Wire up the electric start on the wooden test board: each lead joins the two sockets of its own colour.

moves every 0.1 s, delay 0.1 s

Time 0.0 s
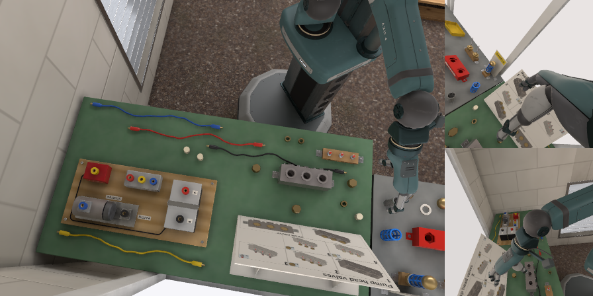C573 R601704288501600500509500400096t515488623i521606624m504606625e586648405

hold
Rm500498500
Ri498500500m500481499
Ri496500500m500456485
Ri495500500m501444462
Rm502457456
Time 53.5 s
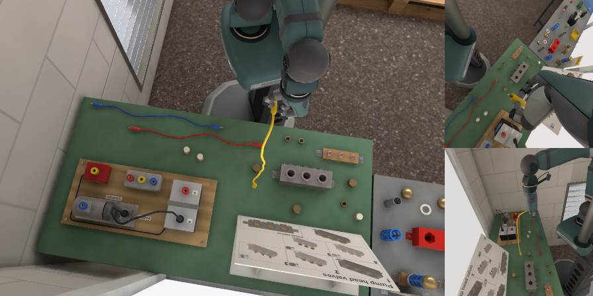C573 R528687332442581512577559476001t518535606i519557607m506545563e525625419

R452525507496473503500
R451528506493476504500
R451529504491479505500
R452531502490483506500
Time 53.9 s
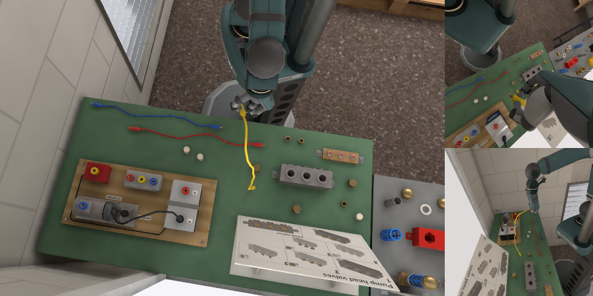C573 R507698334440578482578562506001t518535606i519557607m506545562e523625426

R453533500489486507500
R454534497487490508500
R454535495486492510500
R455536493485495511500
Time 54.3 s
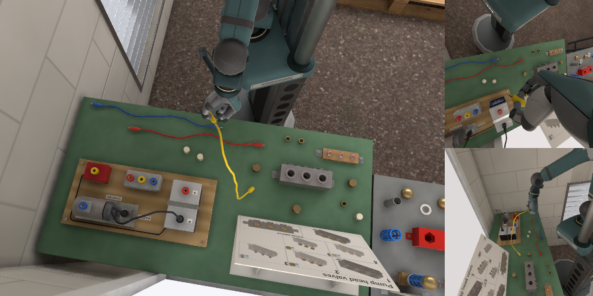C573 R488711334439567458569571512001t518535606i519557607m506545562e523625430

R456537491484498511500
R457538489482501511500
R458537486481504511500
R459537484478507510500
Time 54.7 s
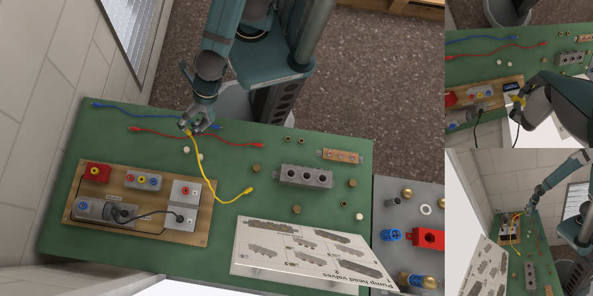C573 R470726330432545443556583498001t518535606i519557607m506545562e520625423

R460536482476511508500
R462533482473514504500
R465528482472515500500
R470523482471516495500
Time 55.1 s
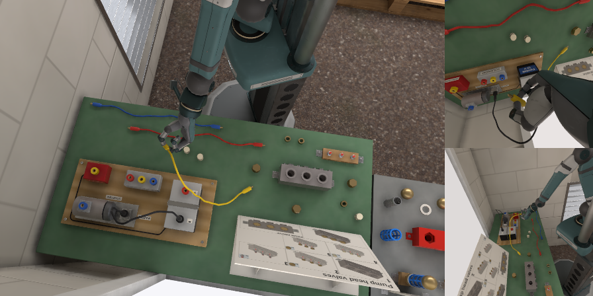C573 R453739323419517443544582463001t518535606i519557607m506545562e508631403

R474519483471515492500
R477517483470513490500
R478515484471512488500
R481515485472510486500
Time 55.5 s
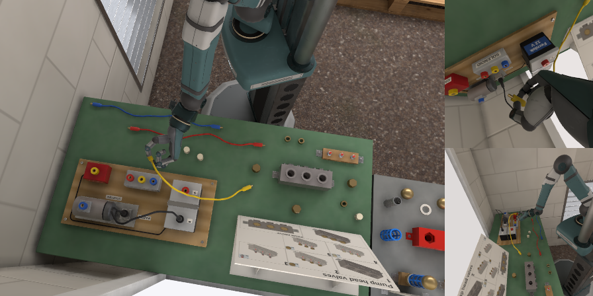C573 R440747317409504458537556426001t518535606i519557607m506545562e495643386

R483515486473508486500
R486518487476506486500
R487521488479505487500
R490525489483503488500
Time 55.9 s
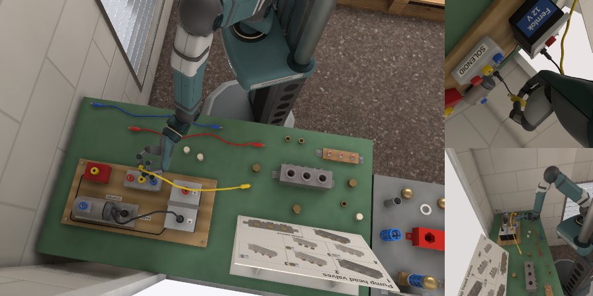C573 R432754312406507468533516407001t518535606i519557607m506545562e486656376

R492527490486502490500
R495524493491501493500
R497519496495501496500
R500511498498500498500
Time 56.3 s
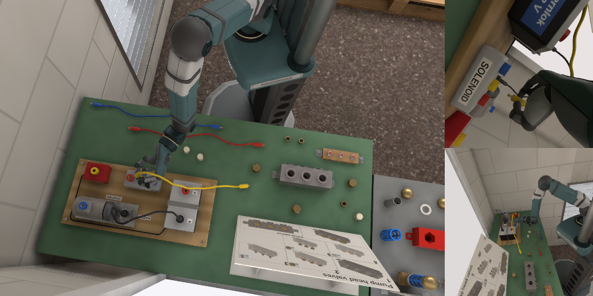C573 R428765308406514469530492405001t518535606i519557607m506545562e481669369

R501504500
hold
R500500500
hold
R499502499501500500500
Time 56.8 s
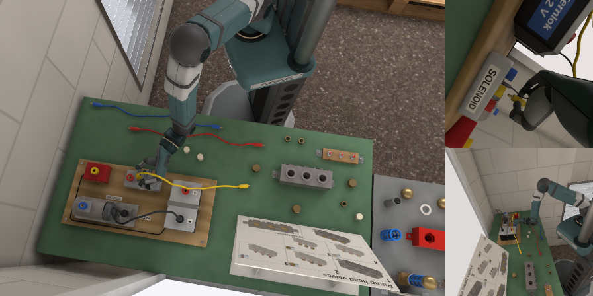C573 R428768308406515469530490405001t518535606i519557607m506545562e480672368

R498503498
R498504499501500500500
R500505500
R501505500
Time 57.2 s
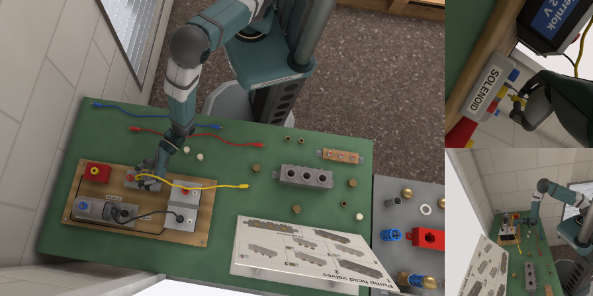C573 R428769307406515469530491405001t518535606i519557607m506545562e479673368

R500506500
R500506501
R501507502
hold
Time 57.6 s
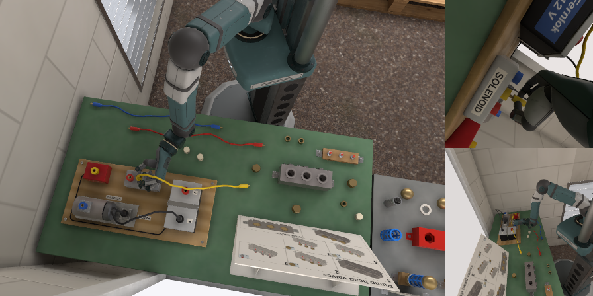C573 R428770307406515469530491405001t517535605i519557607m506545562e479675367

hold
R500506501501500500500t503518489
hold
R500505501
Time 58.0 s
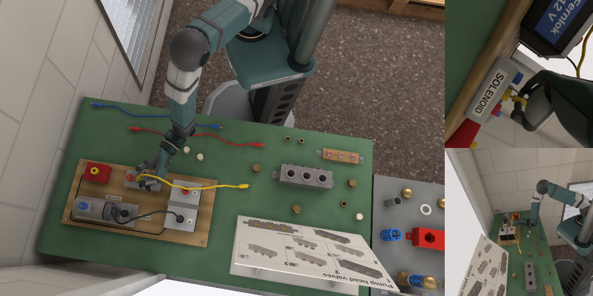C573 R428771307406515469530490405000t516536605i519557608m506545562e479675367

R500503501
R500499501
R499496500
R499494500
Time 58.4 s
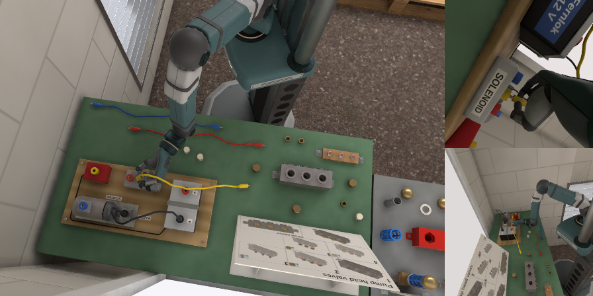C573 R428770307406515469530491405001t517535605i519557607m506545562e479675367

hold
hold
hold
R500499501497500496500
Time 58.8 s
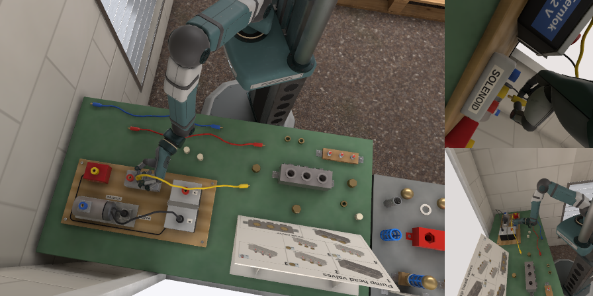C573 R428769307406515469530491405001t517535606i519557607m506545562e479673368

R500499502495501492500
R499499502493501491500
R499499502494501491500
R499500502496501494500
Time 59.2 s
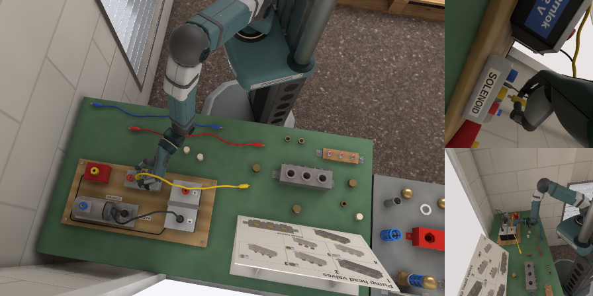C573 R428769308407520469528485405001t517535606i519557607m506545562e479673368

hold
R500500500
Rt504519488
R500499500501500499500
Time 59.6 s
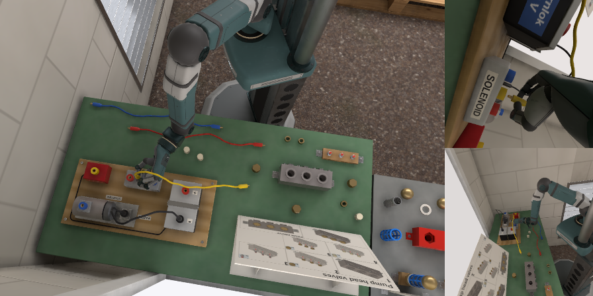C573 R428769308408525469525478406001t517535606i519557607m506545562e479672369

R500499501505500495500
R500500501509501490500
R501500501507500492500
R501500501503500497500
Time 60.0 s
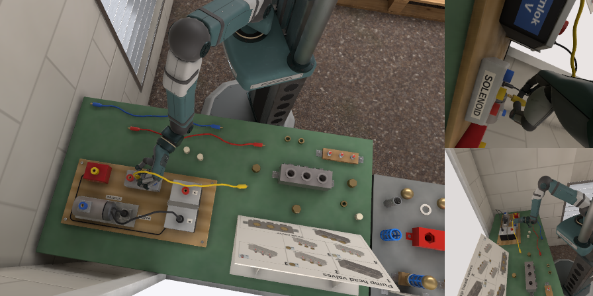C573 R428769308409530471524481405001t518535606i519557607m506545562e480668370

R500500500501500499500
hold
hold
R501500500500499506500
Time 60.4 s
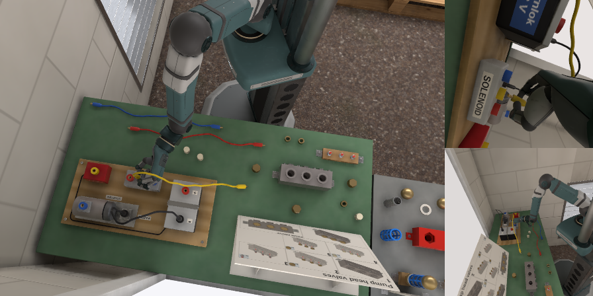C573 R428769308411537473523484404001t518535606i519557607m506545562e481666371

R501500500499498512500
R501501499499498515500
R501500499499498515500
R501500500499499510500
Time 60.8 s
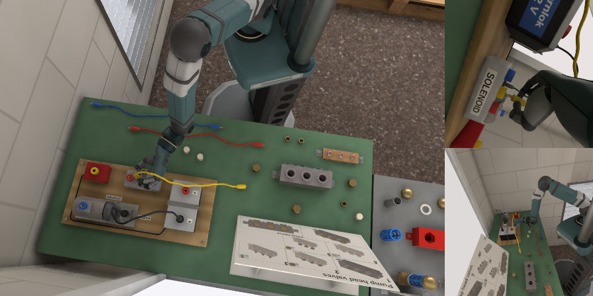C573 R428769308408524470527487405001t518535606i519557607m506545562e480670369

hold
hold
hold
R499502499
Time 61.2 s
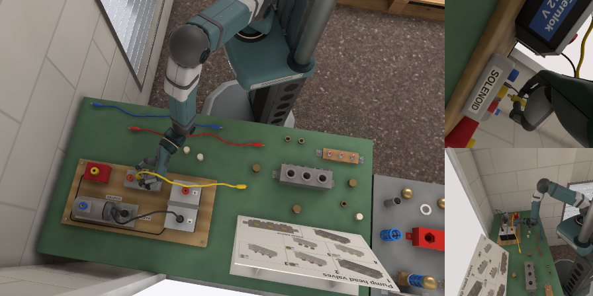C573 R428769308406516469529489405001t518535606i519557607m506545562e479673368

R499504499
R500506499
R500506500
R501506501
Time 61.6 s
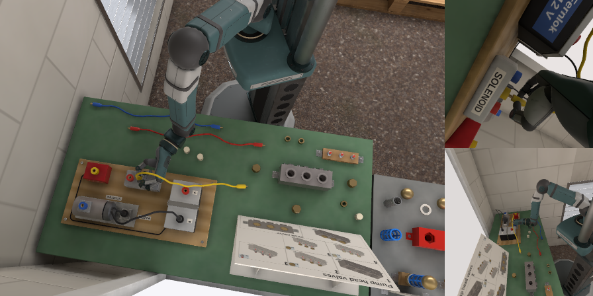C573 R428770308406516469529489405001t518535606i519557607m506545562e479674367

R501506501
R500505501
hold
hold
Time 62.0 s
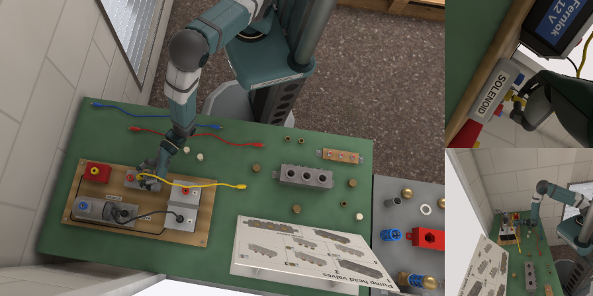C573 R428772308406516469529489405001t518535605i519557607m506545562e479676367

hold
R500506501
R500509502
R500511502
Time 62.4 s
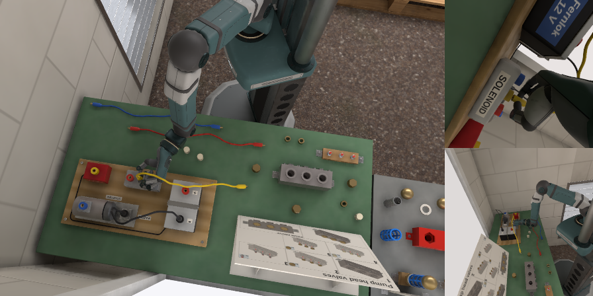C573 R428772308406516469529489405001t517535605i519557607m506545562e479676367

R500511502
hold
hold
R500505501
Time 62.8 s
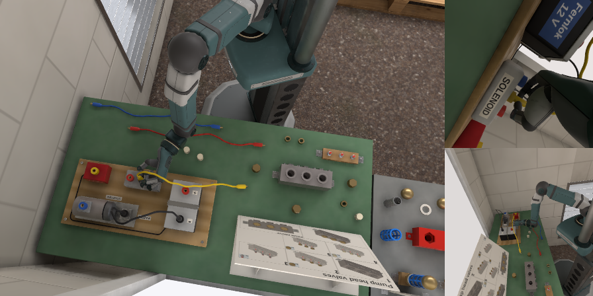C573 R428773308406515469529488405001t517536605i519557607m506545562e478678366

R500502501
R500500501
R500499501501500500500
R500499501
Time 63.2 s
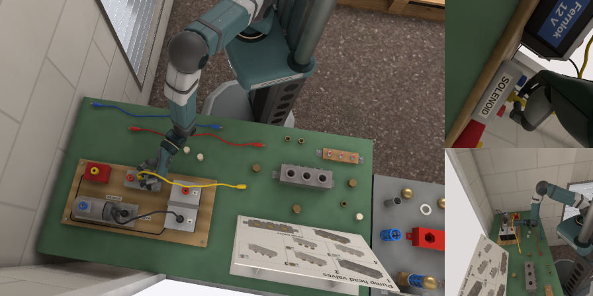C573 R428773308406516469529489405001t518535605i519557607m506545562e478677366

hold
hold
Rt501510495i502489494
R500501501t499500500i500499500
Rt500498500i500502500
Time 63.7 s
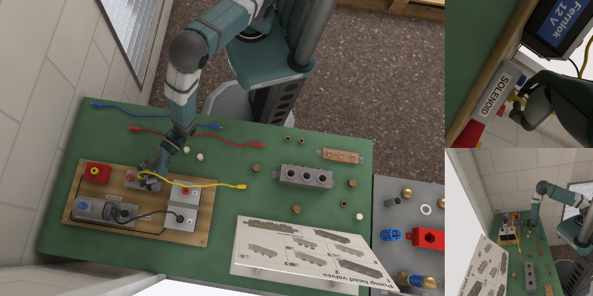C573 R428773308406516469529489405001t519535605i520557608m506545562e478677367

R501501501t500496500i499503499
R506500504t499490500i498509499m500499503
R512497509500499500500t499490500i498510499m500498507
R519494517t499495501m500498508
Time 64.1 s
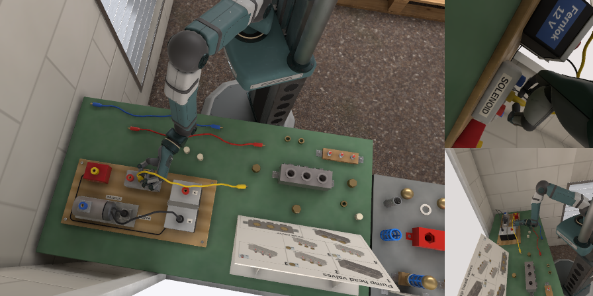C573 R430773310406516469529489405011t518528606i518564607m506545564e479677367

R522493523500499500500i499502500m500499507
R520493525m500500505
R516494522
R509496513500500501500m500500502
